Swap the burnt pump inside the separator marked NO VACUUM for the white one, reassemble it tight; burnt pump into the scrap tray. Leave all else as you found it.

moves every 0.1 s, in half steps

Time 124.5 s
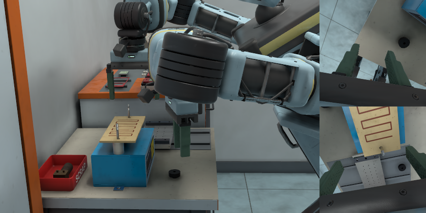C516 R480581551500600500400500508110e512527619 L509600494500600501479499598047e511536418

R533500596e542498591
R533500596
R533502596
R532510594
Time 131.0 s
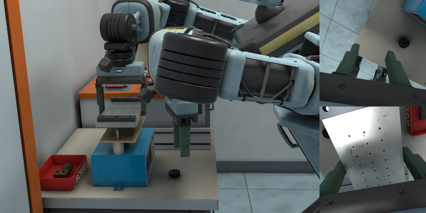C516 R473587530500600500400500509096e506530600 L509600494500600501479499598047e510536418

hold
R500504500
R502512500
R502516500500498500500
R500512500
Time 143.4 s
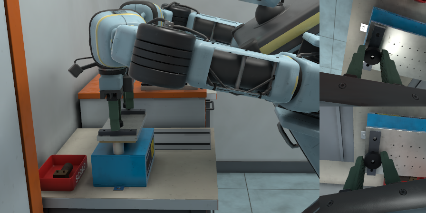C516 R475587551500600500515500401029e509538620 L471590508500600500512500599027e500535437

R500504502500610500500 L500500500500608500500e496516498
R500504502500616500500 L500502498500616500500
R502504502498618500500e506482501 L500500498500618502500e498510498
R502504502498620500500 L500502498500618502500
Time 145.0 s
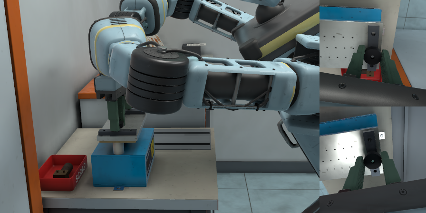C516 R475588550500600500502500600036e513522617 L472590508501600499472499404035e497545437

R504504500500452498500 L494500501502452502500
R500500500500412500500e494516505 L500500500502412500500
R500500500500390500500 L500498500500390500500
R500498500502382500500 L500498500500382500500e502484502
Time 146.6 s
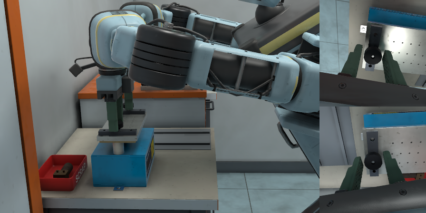C516 R475588551501600500519500402037e509538620 L471590508500600500508500600037e500535437

R500500500500428500463e500502502 L500500500500426500463
R500500500500486502500 L500500500500486500500
R500500500500546500500 L500500500500548500500
R500500500500588500500 L500500500500588500500e498508500
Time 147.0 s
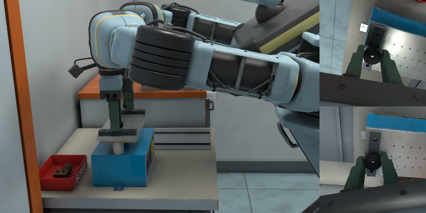C516 R475588551500600500523500403027e508538620 L471590508500600500503500600029e500535437

R500500500500610500500 L500500498500610500500
R500500502500618500500e504482498 L502500498500618502500
R500500502500618500500 L500500498500618502500
R500500502500620500500 L500500496500618502500e498512498
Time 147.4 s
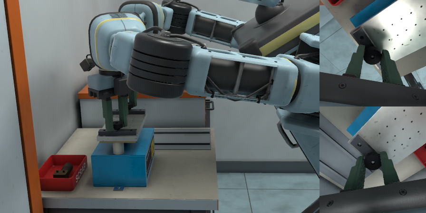C516 R475588550500600500433500425027e509535620 L471590508500600500584500554029e499538437

R500500502500620500500 L500500496500618502500
R502500502498620500500e508478501 L499500494500620502500e496512498
R502500504498618500500 L497500494500620502500
R502500504500618500500 L497500494498618502500e498508500
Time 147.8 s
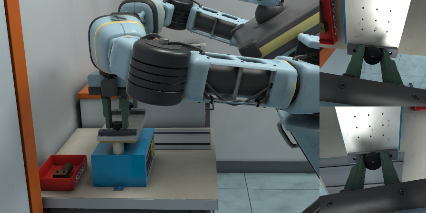C516 R475588550500600499400500506027e510531619 L472590509501600500595499467029e498541437

R502500504500620500500 L495500494500618502500
R504500504500620500500 L495500494500618504500
R504500504500618500500e510474495 L493500495500618504500e498508496
R506500503500618500500 L494502497500618504500
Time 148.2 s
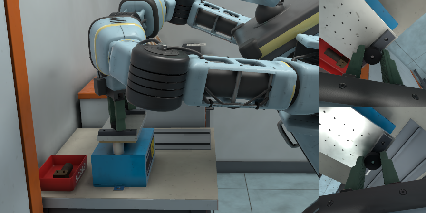C516 R475588550499600499442500582027e512527618 L472590508501600500534499406029e498543437

R506500501500616500500 L494502497502616504500e500510496
R506500501500600498500 L494502497502600504500
R506500501500578498500 L492500499502578504500
R506500501500544498500 L492500499502544504500
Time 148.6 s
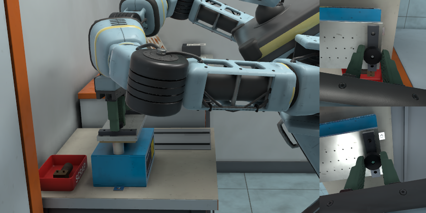C516 R475588550499600500506500600027e513523617 L472590508501600499467499405029e497545437

R506500501500516498500
hold
hold
R500500500500500500500 L500500500500500500500
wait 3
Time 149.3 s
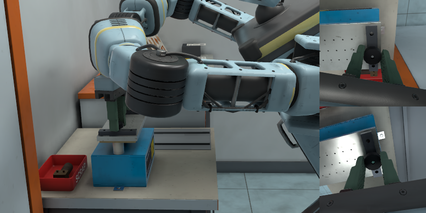C516 R475588550499600500510500600027e513522617 L472590508501600499465499406029e497546437

R504500500500466498510 L496500500502468502510
R506500499500432498500 L494500501502434502508
R506500499500410498500 L496500500500410500500e500494500
R502500500500396500500 L500500500500394498500
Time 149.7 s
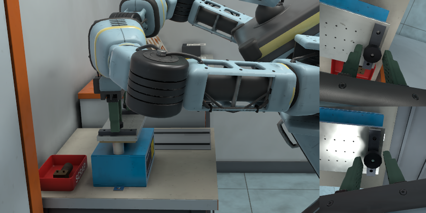C516 R475588550500600500468500595037e512525618 L471590508500600500506500400037e497545437

R498500500500388500500 L500500500500388498500e504488500
R498502500502386500500 L500502500500386498500
R500500500502384500500e494518503 L500500500498384500500
R500500500500382500500 L500500500498384500500
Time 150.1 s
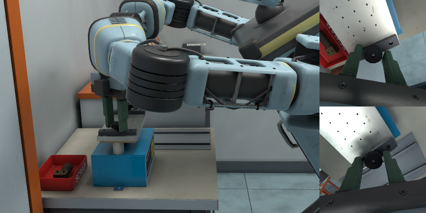C516 R475588550500600500407500537037e511530619 L471590508500600500580500440037e498543437

R500500500500382500500 L502500500500382500500e504486498
R500500500502382500500 L500500500500382498500
R500500500502382500500e496514500 L500498500500380498500
R498500500500382498500 L500500500500382500500
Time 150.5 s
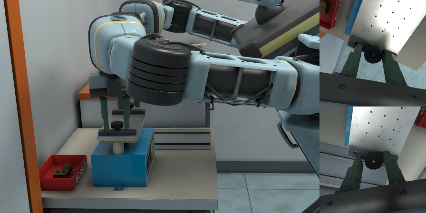C516 R475588551500600500413500451037e510534620 L471590508500600500597500524037e498541437

R498500500500380498500 L500500500500380500500e504486498
R500500500502382500500 L500500500500380498500
R500500500502382500500 L502500500500382498500e504484500
R500502500500382500500 L502500500500384500500
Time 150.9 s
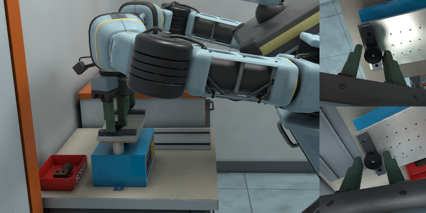C516 R475588551500600500483500401037e508538620 L472590508500600500542500591037e499538436

R500500500500396500500 L500498500500396500500
R500500500500418500463e500504500 L500500500500418498463e504488498
R500500498500474500500 L500500500500474500500
R500500500500536500500 L500500500500536500500
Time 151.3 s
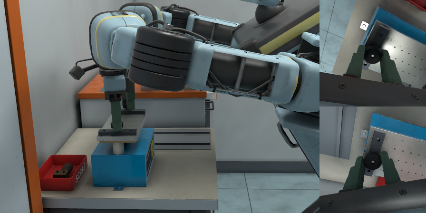C516 R475588551500600500539500408029e508540620 L472590508500600500487500599028e500536437

R500500500500582500500 L500500498500582500500
R500500500500606500500 L500500498500606502500e498508500
R500500500500616500500e504482498 L500500498500616502500
R500500500500618500500 L500500498500620502500
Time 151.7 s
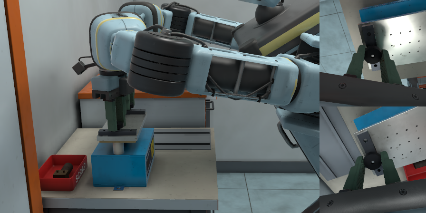C516 R475588551500600500466500406029e509537620 L472590508500600500558500582027e499538437

R500500500500620500500 L500500498500620502500
R500500500498620500500e506480499 L500500498500620500500e498512496
R500500500498620502500 L500500498500620500500
R502500500500620502500 L500500498502620502500e500510496
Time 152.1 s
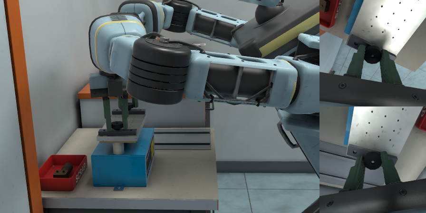C516 R475588550501600500405500469029e510533619 L472590508500600499600500505027e498541437

R502500500500618502500 L500500498502618502500
R502500500500618502500e506478495 L500500498500618502500
R502500500500618502500 L500500498500620502500
R502500500500618502500 L500500498500620502500e500506498
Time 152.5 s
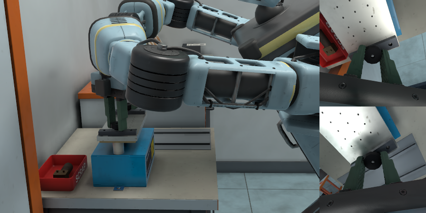C516 R475588550501600500411501545029e511529619 L472590508500600500575499433027e498544437

R502500500500618502500 L500500498502616502500
R502502500500614502500e509472493 L500500498502614502500
R504502500500602500500 L500500498502602502500
R504500500500584500510 L500500498502584502510
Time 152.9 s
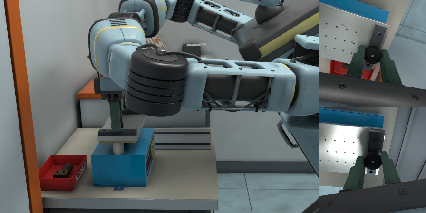C516 R475588550500600500484500599029e512524618 L472590508500600499489499401027e497546437

R504500500500532500508 L500500498502532502500e501498494
R502500498500470500500 L500500500502470500500
R500500500500422500500 L500500500500424500500
R498502500500398500500 L500502502500400500500
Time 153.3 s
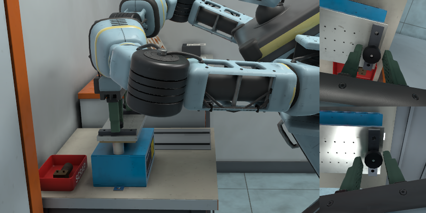C516 R475588550500600500473500596037e512525618 L472590508500600499501499400037e498546437

R498500500500388500500e494518505 L500500502500388500500e500488498
R500500500502384500500 L500500500500382500500
R500500500502382500500 L500498498500382500500
R500500500500380500500 L500500500500382498500e502490500
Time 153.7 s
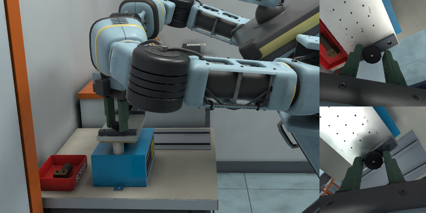C516 R475588550500600500409500542037e511530619 L472590508500600500576500436037e498544436

R500500500500380500500 L500500500500380498500
R500500502500382500500e496514502 L500500500500380500500e502484500
R500500500502382500500 L500500500500382500500
R500498500502382500500 L500498500500382498500
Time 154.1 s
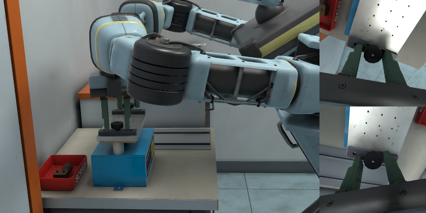C516 R475588551500600500411500455037e510534620 L472590508500600500598500520037e498541436

R500502500500380500500 L500500500500380498500e504484500
R498500500500380500500 L498500500500380500500
R500500500502382500500e496510496 L500500500500382500500
R500500500502382500500 L500500500500382498500
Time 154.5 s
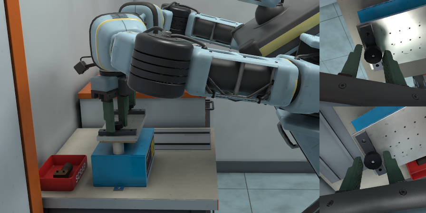C516 R475588551500600500479500402037e509538620 L472590508500600500546500589037e499538436

R500500500502392500500 L500500500500392498500
R500500500500410500463 L500500502500412500463e504486500
R500500500500462500500 L500500500500462500500
R500500500500526500500 L500500500500524500500
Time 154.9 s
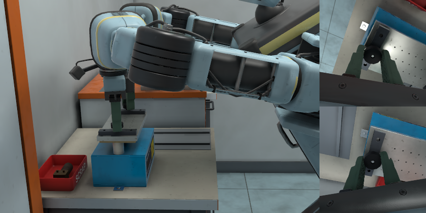C516 R475588551500600500538500407028e508540620 L472590508500600500488500599029e500536437

R500500500500574500500 L500500498500574500500
R500500500500602500500e504482498 L500500498500604500500e498510498
R502500500500616500500 L500500498500616502500
R502502500498620500500 L500500498500620502500
